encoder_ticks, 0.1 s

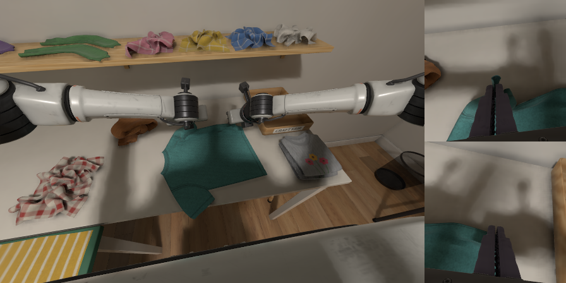R joints 91 42 -112 103 -136 53 -102, 610 -184 839, 64 5 -77, 8 -100 0, 3. L joints 93 12 -108 92 -131 73 -83, 602 23 875, 67 5 -74, 7 -100 0, 3. Torso joints 319. Base. Head -9 51. Camera 145 -12 1282, 62 -10 -78, -15 -99 0
3089,2526,778,3220,502,2656,886,3,3111,2185,821,3099,556,2881,1103,3,319,0,0,2048,1948,2627

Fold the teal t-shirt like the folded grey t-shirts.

3077,2545,778,3260,436,2669,930,1,3117,2190,813,3153,524,2912,1152,1,319,0,0,2048,1948,2626
